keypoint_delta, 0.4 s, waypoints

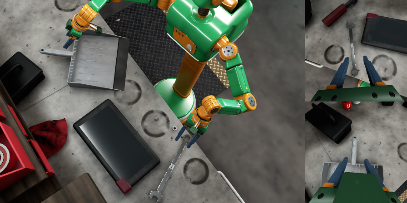R -311 1040 635, -53 85 1, 9 5 100, 53. L 196 1070 195, -30 86 -42, -85 -4 52, 45. Camera 2207, 6 94 32, 100 -6 0

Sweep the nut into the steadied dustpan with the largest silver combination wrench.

R488513497485494509480483510 L493510492514504491519499499
